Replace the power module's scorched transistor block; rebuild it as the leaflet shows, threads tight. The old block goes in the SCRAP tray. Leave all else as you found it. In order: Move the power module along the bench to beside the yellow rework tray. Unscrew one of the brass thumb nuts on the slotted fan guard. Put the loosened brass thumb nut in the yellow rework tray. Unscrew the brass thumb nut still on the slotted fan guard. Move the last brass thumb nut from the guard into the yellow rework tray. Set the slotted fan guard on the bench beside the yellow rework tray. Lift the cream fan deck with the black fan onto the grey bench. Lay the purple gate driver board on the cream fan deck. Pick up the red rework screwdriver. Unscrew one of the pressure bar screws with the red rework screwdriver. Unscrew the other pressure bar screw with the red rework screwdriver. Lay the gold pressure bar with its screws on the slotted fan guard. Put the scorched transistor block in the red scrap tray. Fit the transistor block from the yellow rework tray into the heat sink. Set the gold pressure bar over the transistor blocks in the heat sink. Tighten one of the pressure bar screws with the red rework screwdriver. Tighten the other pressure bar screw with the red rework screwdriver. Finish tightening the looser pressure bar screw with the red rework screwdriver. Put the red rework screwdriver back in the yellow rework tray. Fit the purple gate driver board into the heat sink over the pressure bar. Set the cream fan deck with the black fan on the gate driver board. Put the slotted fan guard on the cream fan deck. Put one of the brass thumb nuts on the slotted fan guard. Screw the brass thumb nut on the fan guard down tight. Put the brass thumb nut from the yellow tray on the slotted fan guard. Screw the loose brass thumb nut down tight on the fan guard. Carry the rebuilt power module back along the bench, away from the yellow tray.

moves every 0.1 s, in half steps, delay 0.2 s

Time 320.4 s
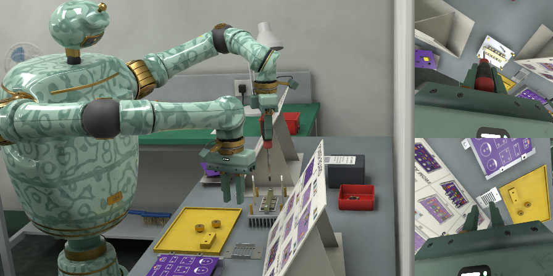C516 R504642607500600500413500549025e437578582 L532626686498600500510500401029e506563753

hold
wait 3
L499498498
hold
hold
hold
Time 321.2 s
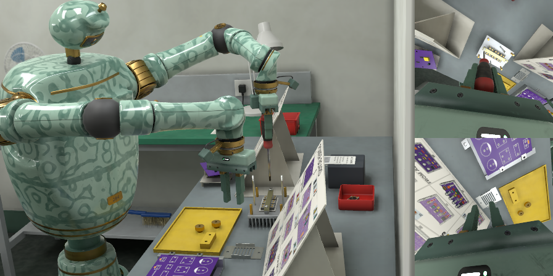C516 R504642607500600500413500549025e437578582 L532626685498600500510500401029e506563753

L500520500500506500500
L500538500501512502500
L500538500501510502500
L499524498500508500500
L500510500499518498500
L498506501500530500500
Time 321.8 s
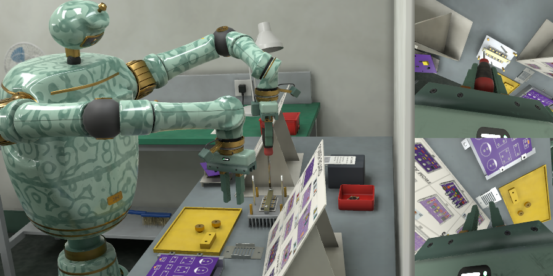C516 R505642607500600500413500549025e437578582 L532632685497600500504500400029e507566752

L500504500498524501500
hold
hold
L498504501
L498504501500506500500
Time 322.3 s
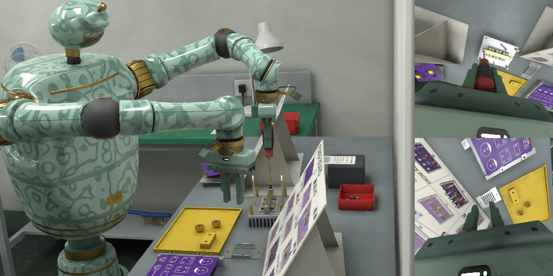C516 R504642607500600500413500549025e437578582 L532633685498600501488500401029e508567752

L500504500498538501500
L500504500498574501500
L498504501498602501500
L498504501498616501500
L500504500496622502500
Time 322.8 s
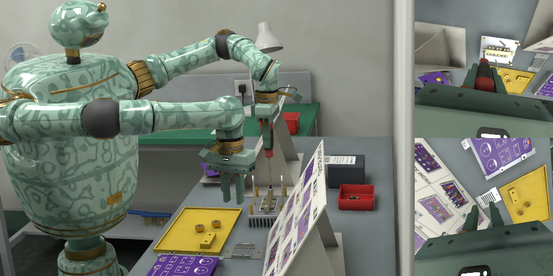C516 R504642607500600500413500549025e437578582 L532633685498600501463500407029e508568752

L500504500496622502500
L500504500496622502500e502514504
L498504501496622502500
L497504499498624501500
L497504499498624501500
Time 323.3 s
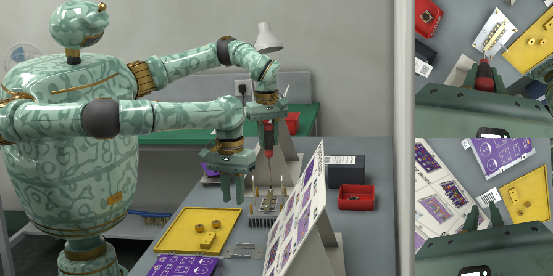C516 R504642607500600500413500549025e437578582 L532633685500600502401500488029e509573752

L499504498497622504500
L500504500497622504500
L497504499497622504500
L497504499496622502500
L497504499499624503500
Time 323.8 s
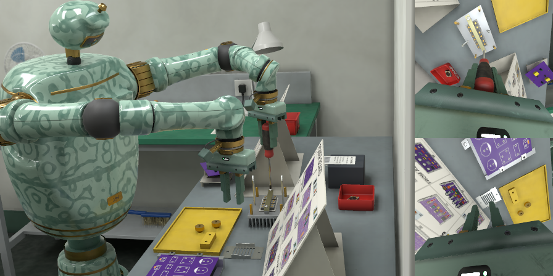C516 R504642607500600500413500549025e437578582 L533633685501600501444500583029e509578753

L497504499499622503500e499514503
L498504501499622503500
L496504502499622503500
L496504502499624503500
L498504501499622503500
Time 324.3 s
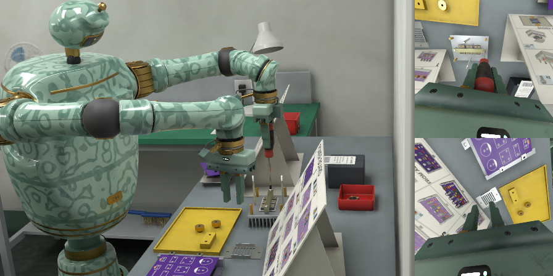C516 R504641607500600500413500549025e437578583 L532633685502600499548500588029e509582754

L498502501499608503500
L498498501501586502500
L498492501501532502500
L498486501500476500500
L498488501502426499500
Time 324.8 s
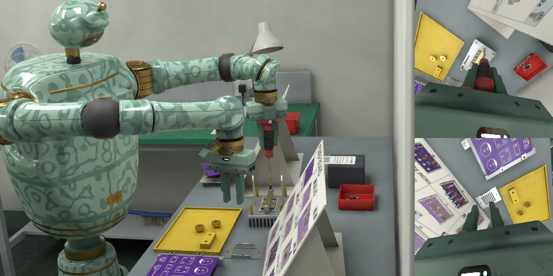C516 R504642607500600500413500549025e437578583 L532633685500600498600500508029e509587754

L498494501502396499500e500476500
L500498500502384499500
L500498500501380497500
L498498501501380497500
L498498501501378497500
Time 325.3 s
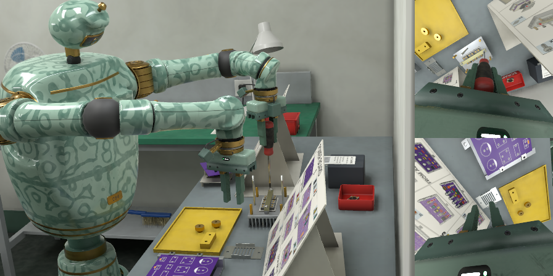C516 R504642607500600500413500549025e437578583 L532631685500600499575501566029e509583754

L498498501502378499500
L498498501500378500500
L498498501502380499500e499476498
L498498501502380499500
L500496500501380497500
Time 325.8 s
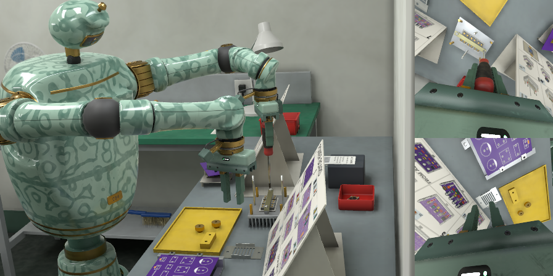C516 R504642607500600500413500549025e437578583 L532631685501600500474500597029e509579754

L500498500501378497500
L498498501502378499500
L498498501500378500500
L498498501500380500500
L497498499502380499500e497476495
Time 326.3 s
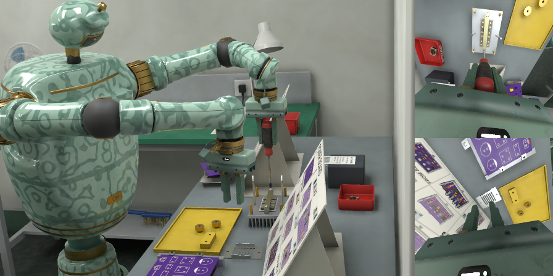C516 R504642607500600500413500549025e437578583 L532631685501600502402500521029e508574753

L497498499502378499500
L497498499501378497500
L498500501501378497500
L500498500500382500500e495476498
L498498501500394500500
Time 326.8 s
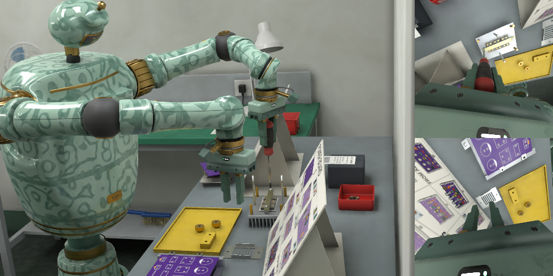C516 R504642607500600500413500549025e437577583 L532631685499600501436500423029e508569752

L498496501502412499500e498496501
L498496501502450499500
L500500500500482500500
hold
hold
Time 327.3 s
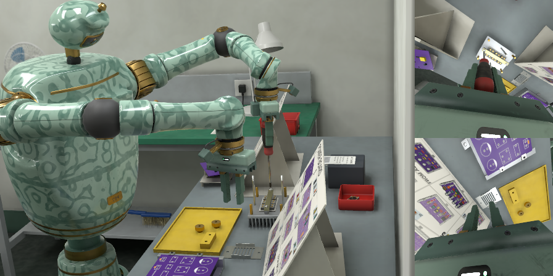C516 R504642607500600500413500549025e437578582 L532631685498600500514501401029e507566752

L497502499500498500500
L497508499500500500500
L498510501500504500500
L500508500500510500500
L500504500498518501500
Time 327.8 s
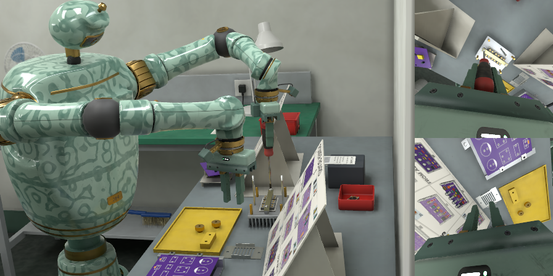C516 R504642607500600500413500549025e437578582 L532632685498600500516500401029e507566752

L498504501498526501500
L500504500498520501500
hold
hold
hold
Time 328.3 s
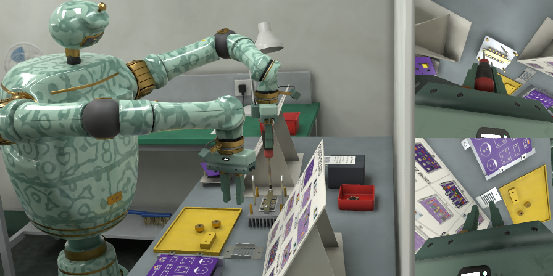C516 R504642607500600500413500549025e437578582 L532633685498600500501500400029e508567752

L498504501498538501500
L498504501498578501500
L498504501498604501500
L500504500498616501500
L500504500496622502500
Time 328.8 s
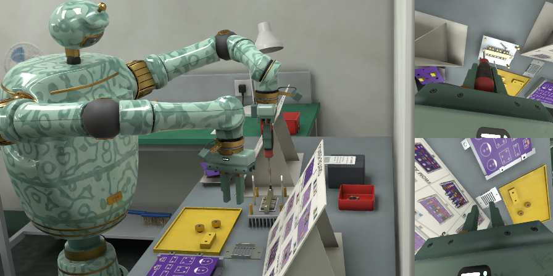C516 R504642607500600500413500549025e437578582 L532633685498600501475501403029e508569752

L500504500496622502500
L500504500496622502500
L499504498496622502500
L499504498496622502500e500514504
L499504498496624502500
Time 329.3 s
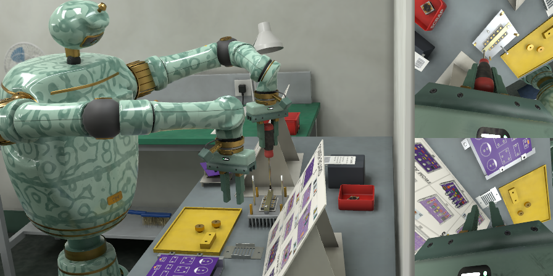C516 R504642607500600500413500549025e437578582 L532633685500600502403500476029e509574752

L497504499496624502500
L497504499496624502500
L499504498497624504500
L499504498497622504500
L497504499497622504500
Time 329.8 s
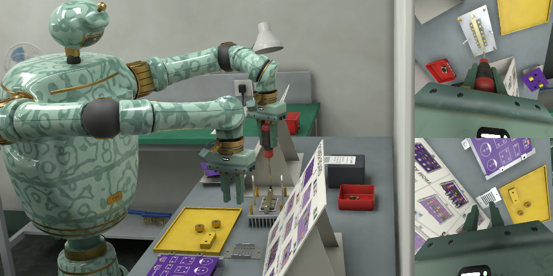C516 R504642607500600500413500549025e437578583 L532633685502600501435500576029e509578753

L497504499496622502500
L497504499499622503500
L497504499499624503500e499514503
L497504499499624503500
L498504501499622503500
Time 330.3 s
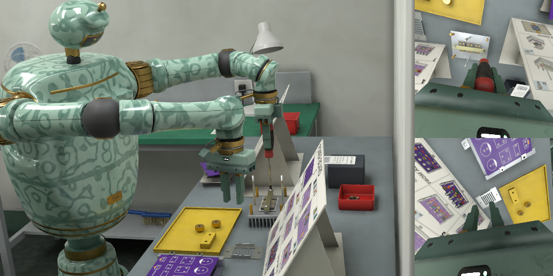C516 R504642607500600500413500549025e437578583 L532633685502600499538500593029e509584754

L498504501499618503500
L498502501499606503500
L498494501500562500500
L498486501500508500500
L498486501500448500500
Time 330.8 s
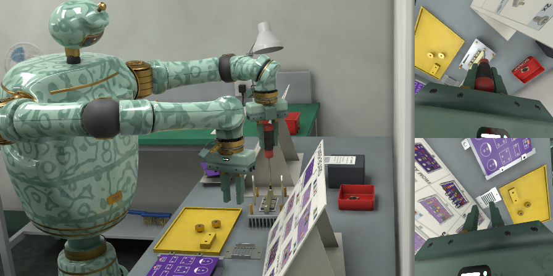C516 R504642607500600500413500549025e437578583 L532633685500600498599500513029e509588754

L498492501500406500500
L500498500502384499500
L500498500502380499500
L500498500501380497500e500476500
L498498501501380497500
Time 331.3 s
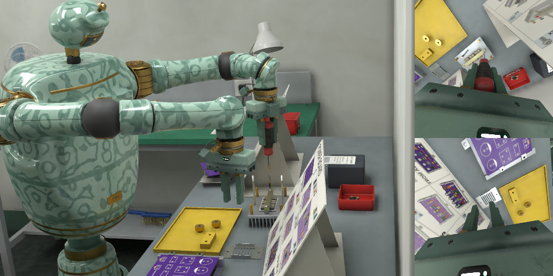C516 R504642607500600500413500549025e437578583 L532631685500600498581501558029e509585754

L498498501502378499500
L498498501502380499500
L498498501502380499500
L498498501501378497500
L498498501501378497500
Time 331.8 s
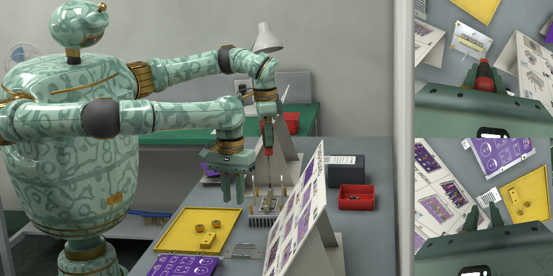C516 R504642607500600500413500549025e437578582 L532631685501600500486500599029e509580754

L498498501500378500500
L500498500500380500500e500478496
L500498500502378499500
L498498501502378499500
L497498499502380499500
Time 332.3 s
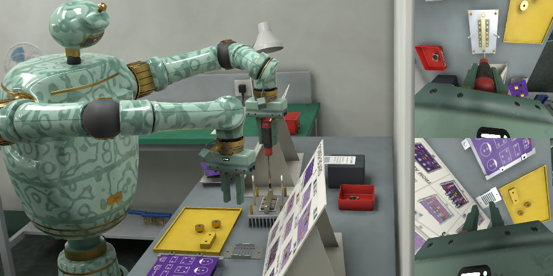C516 R504642607500600500413500549025e437578582 L532631685500600501405500532029e509575753

L497498499502380499500
L498498501501380497500
L498498501501378497500e496478500
L498498501500380500500
L497498499500386500500
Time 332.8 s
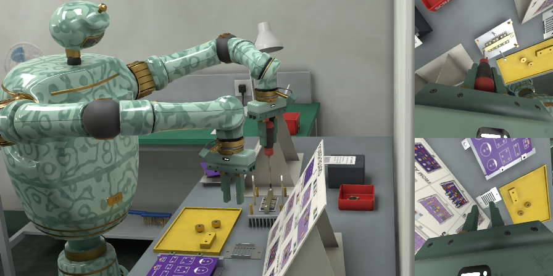C516 R504642607500600500413500549025e437578582 L532631685499600502428500430029e508571752

L497502499502398499500
L499506498502434499500
L500512500499472498500
L499510503499508498500
L498506501500528500500
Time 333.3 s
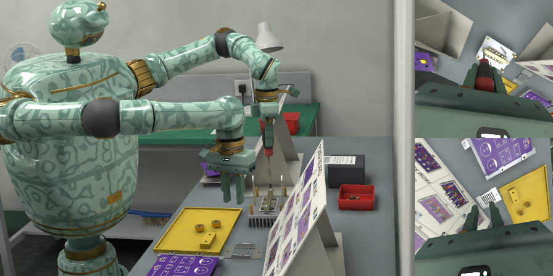C516 R505642607500600500413500549025e437578583 L532632685498600500512501401029e507566752

L500504500500526500500
hold
hold
hold
L498504501498538501500e499502503
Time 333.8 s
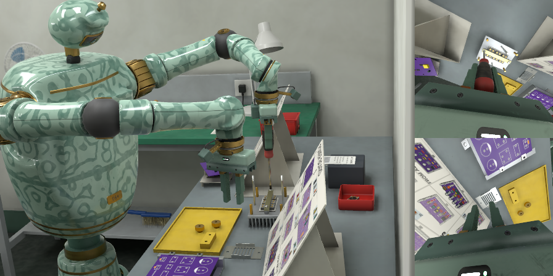C516 R504642607500600500413500549025e437578583 L532633685498600501500501400029e508567752

L498504501498578501500
L498504501498606501500
L500504500498616501500
L500504500496622502500
L500504500496624502500
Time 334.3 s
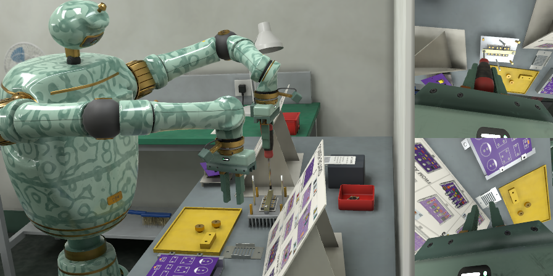C516 R504642607500600500413500549025e437578582 L532633685499600501456501410029e508569752

L500504500496624502500
L499504498498622501500
L499504498498624501500e500514504
L499504498496624502500
L499504498497624504500
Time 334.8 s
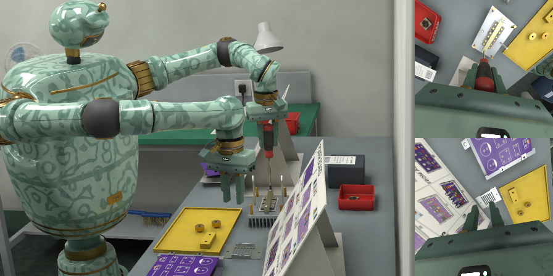C516 R504642607500600500413500549025e437578582 L532633685500600502400500498029e509575752

L499504498497624504500
L497504499497624504500
L497504499496624502500
L497504499497624504500
L497504499497624504500
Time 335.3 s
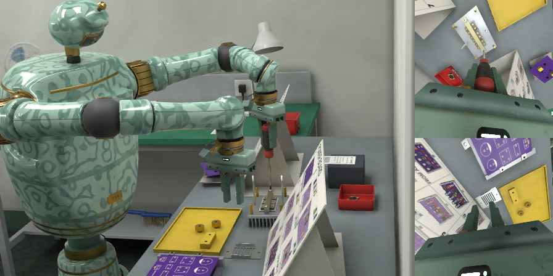C516 R504642607500600500413500549025e437578583 L532633685502600502453499588029e509579753

L497504499497624504500
L496504500497622504500e498514505
L496504500499622503500
L497504499499622503500
L498504501499620503500
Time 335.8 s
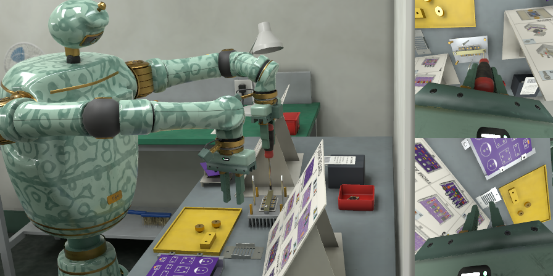C516 R504642607500600500413500549025e437578583 L532633685502600499557500582029e509583754

L498502501499606503500
L498494501499562503500
L498486501501510502500
L498486501500450500500
L498492501502406499500
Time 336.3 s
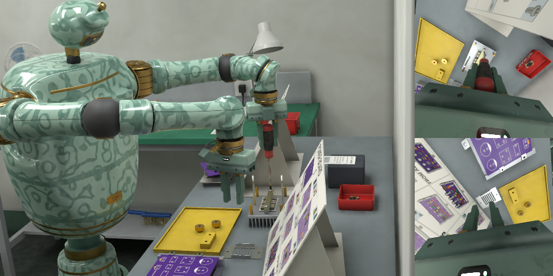C516 R504642607500600500413500549025e437578583 L532633685500600498600500506029e509587754

L498498501502384499500
L500498500501380497500
L500498500501380497500e500478500
L498498501502380499500
L498498501502378499500
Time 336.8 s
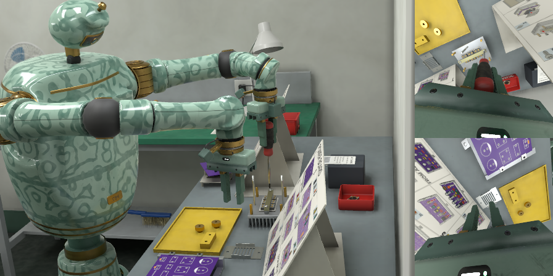C516 R505642607500600500413500549025e437578583 L532632685501600499567500574029e509583754

L500498500501378497500
L498498501501378497500
L498498501502380499500
L498498501500378500500
L498498501502378499500e500478496
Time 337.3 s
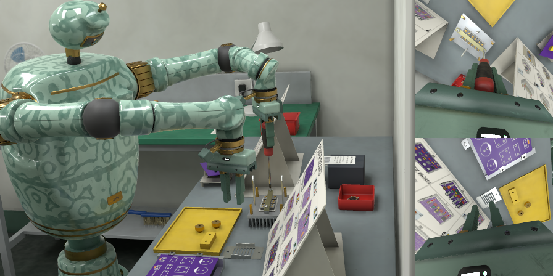C516 R504642607500600500413500549025e437578582 L532631685502600501465500593029e509579754

L498498501502378499500
L498498501502378499500
L497498499501380497500
L498498501501380497500e496478497
L498498501500380500500
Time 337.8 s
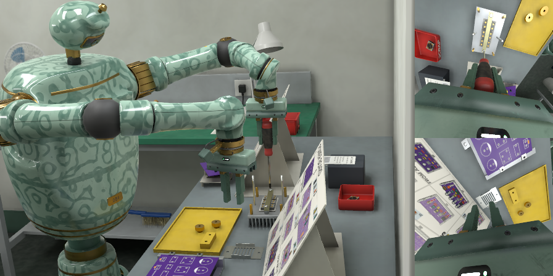C516 R504642607500600500413500549025e437578582 L532631685500600502401500510029e509574753

L498498501500378500500
L497500499502378499500
L499498498501380497500
L499498498501384497500e495474498
L498500501500398500500
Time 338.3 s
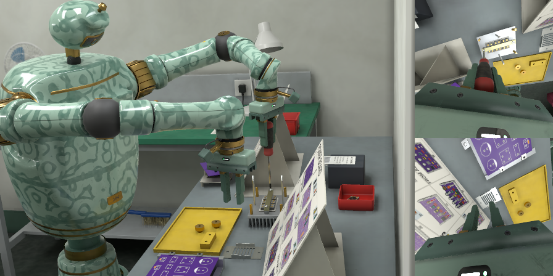C516 R504642607500600500413500549025e437578582 L532632685498600501445500416029e508569752

L498506501500434500500
L498514501500474500500e503512501
L500512500500508500500e504518503
L498506501500528500500e504520503
L498504501500526500500
